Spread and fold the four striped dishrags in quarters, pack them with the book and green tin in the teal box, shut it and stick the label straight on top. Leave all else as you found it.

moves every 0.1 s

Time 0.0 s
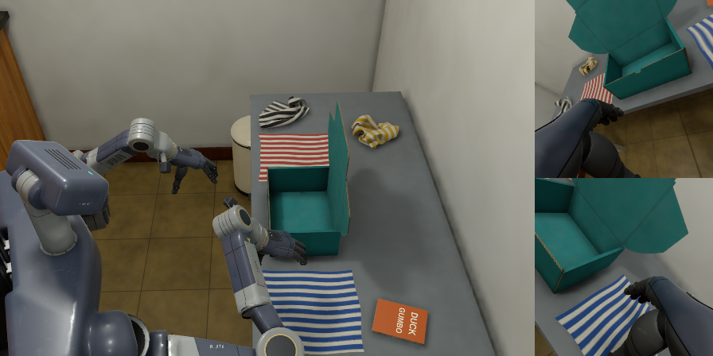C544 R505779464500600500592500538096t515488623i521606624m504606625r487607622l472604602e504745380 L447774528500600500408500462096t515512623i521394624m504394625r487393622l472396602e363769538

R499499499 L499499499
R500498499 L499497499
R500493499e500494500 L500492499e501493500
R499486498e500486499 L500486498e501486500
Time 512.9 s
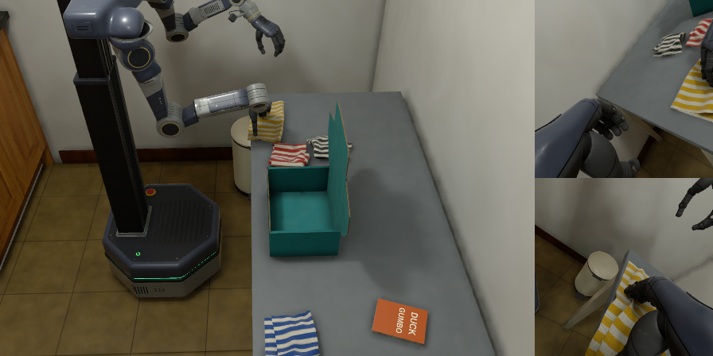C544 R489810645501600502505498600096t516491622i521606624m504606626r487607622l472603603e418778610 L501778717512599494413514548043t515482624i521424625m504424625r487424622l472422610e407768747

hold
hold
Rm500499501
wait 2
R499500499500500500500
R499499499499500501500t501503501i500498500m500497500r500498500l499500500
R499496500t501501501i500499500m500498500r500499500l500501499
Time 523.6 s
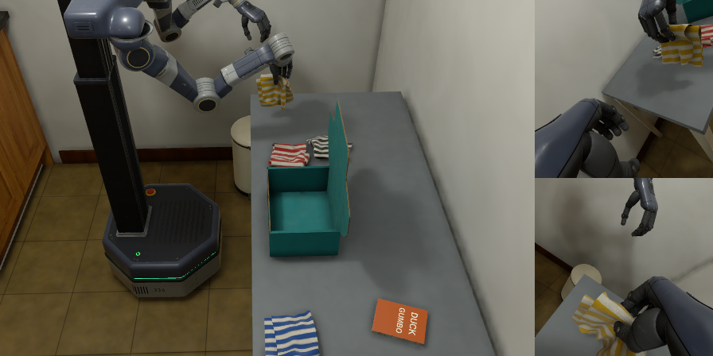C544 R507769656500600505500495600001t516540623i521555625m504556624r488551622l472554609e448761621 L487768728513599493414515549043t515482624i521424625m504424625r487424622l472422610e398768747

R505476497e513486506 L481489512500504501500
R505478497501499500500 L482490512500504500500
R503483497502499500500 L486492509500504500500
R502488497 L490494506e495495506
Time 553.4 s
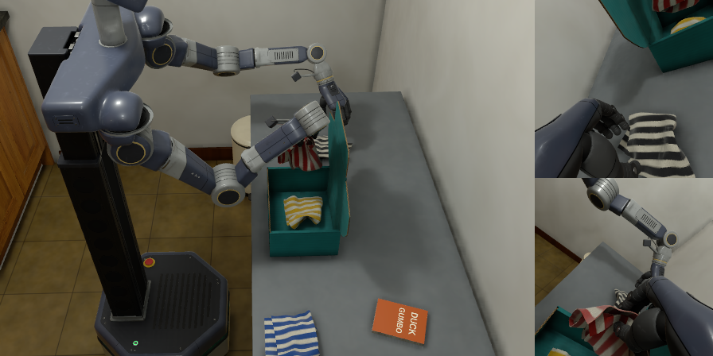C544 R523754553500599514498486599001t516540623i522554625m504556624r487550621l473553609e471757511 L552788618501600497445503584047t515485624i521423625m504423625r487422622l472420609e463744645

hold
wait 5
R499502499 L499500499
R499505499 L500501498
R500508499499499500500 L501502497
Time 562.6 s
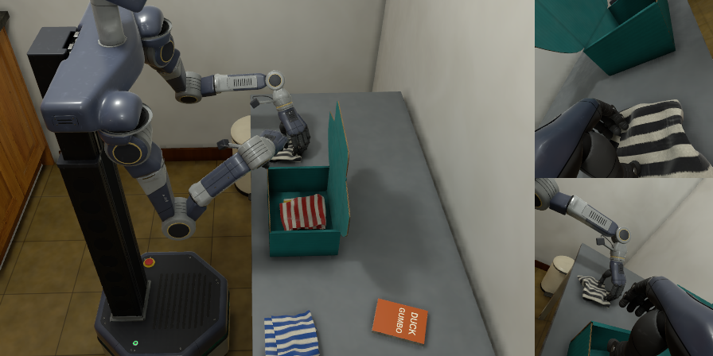C544 R499765551510594532529466590049t514515624i521579625m504579625r488579622l473582610e438778500 L518809610502600497447504585047t515485624i521423625m504423625r487422622l472420609e431768642

R474501519509511497500t501497500i500503500m500503500r500503500l500503500 L488502497t502501500
R475502518509511497500m500502500 L489502497
R475503517509511496500t500497500i500504500m500503500r500503500l500503500 L489502498500499500500t502500500
R476507517509511495500 L489502498
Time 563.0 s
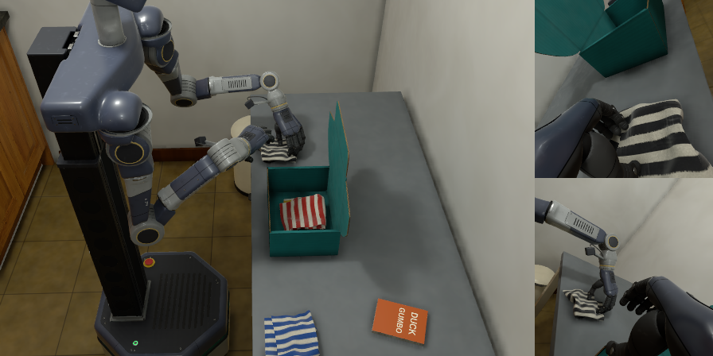C544 R489766560522588542541453578056t515512624i521582625m504582625r487583622l472585610e416781497 L514809610502600497446503584047t515484624i521423625m504423625r487422622l472420609e427770640

R476511517509511495500t500496500i500503500m500503500r500503500l500503500 L489502497t502500501
R476515516508511495500i500502500m500503500r500503500 L489502497
R477519516508511494500t500497500i500503500m500503500r500504500l500502500 L489502498499499501500
R478522515508512494500t500497500m500503500l500502500 L489503498
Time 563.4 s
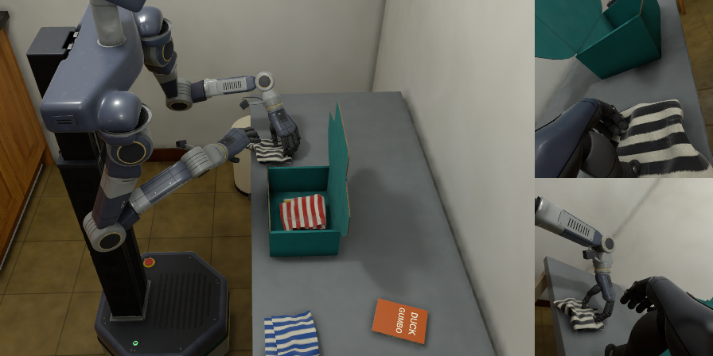C544 R479774567536581547549441564062t515508624i521586625m504586625r487587622l472589609e391775488 L510809609502600497446504584046t515483625i521423625m504423625r487422622l472420609e423772637

R479524515507513494500t500497500i500503500m500503500r500503500l500502499 L489503498500499500500t502502500
R480525516507512493500t500497500i500503500m500503500l500502499 L488503497
R481526517507512493500t500497500i499503500m500503500r500503500l500504499 L488503497
R482526517506512493500t500497500i499503500m500503500r500503500l500505498 L489502498e490504494
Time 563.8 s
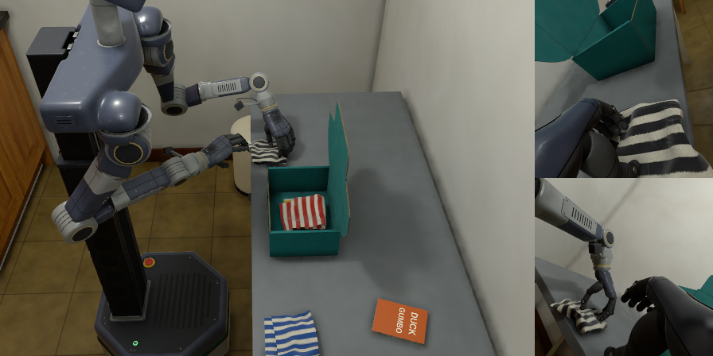C544 R471785575552572546554430548070t515505624i521589625m504589625r487590622l473589609e374766487 L506809608502600498445503583046t514484624i521423625m504423625r487422622l472420609e419774634

R484526517506512493500t500497500i500503500m500503500r500503500l500505498 L489502498499499500500
R486528517505512494500 L489503498
R488526515504512495500 L490503498
R493515509503507497500l499504499e501501511 L493502498
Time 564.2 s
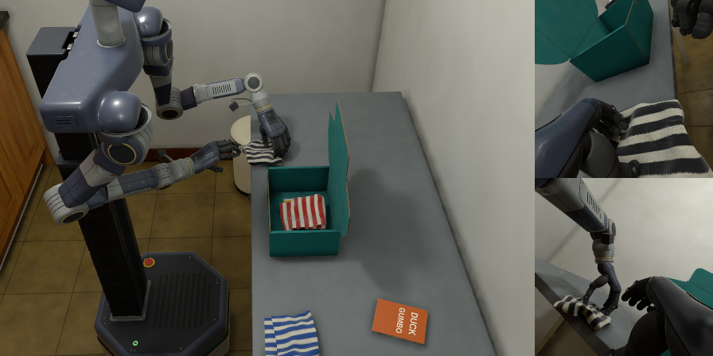C544 R465796582565564540555423533074t515502624i521591625m504592625r487592622l474590609e367761498 L502809607503600497444504583046t514484624i521423625m504423625r487422622l472420609e415776630

R498505502501502499500e507506496
R500501499t500499500i500501500m500501500r500501500l499504499e507506493 Lt503503500
R498509504501504498500e506505503 L497503498
R494520510502508497500 L493503498
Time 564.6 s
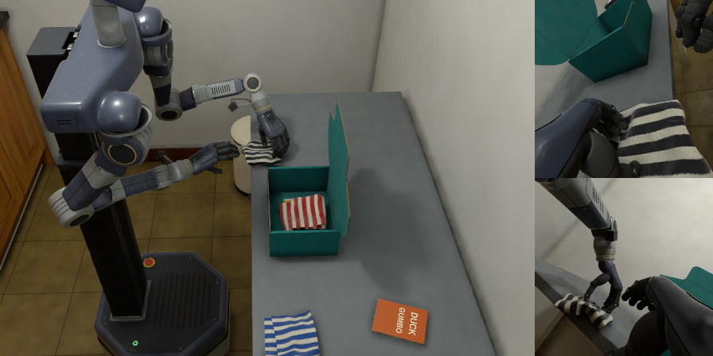C544 R465800583569562538554421529076t515502624i521592625m504592625r487593622l472594608e369764498 L501809607503600497444504583048t515485624i521423625m504423625r487422622l472420609e414776629

R494518509501507497500e507506512 L493502499t503501501
Re508507499
Re508506492
R499505502501501500500t500499500i500501500m500501500r500501500l500501500 L498503499500499501500
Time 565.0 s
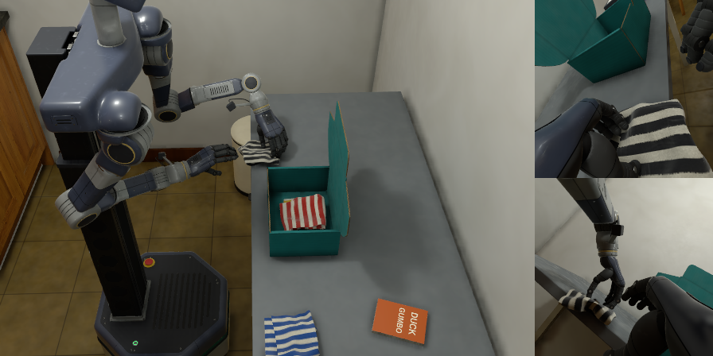C544 R464803585572560535554420526076t515501624i521592625m504592625r487593622l472594607e373766499 L500809607502600497444504583047t515484625i521423625m504423625r487422622l472420609e413777628

R496514506501505499500m500501500 L496503499
R496517508501506498500e510506514 L494502499
R497514507501505498500e512507510 L495503499
R498508503e508505505 L497503499
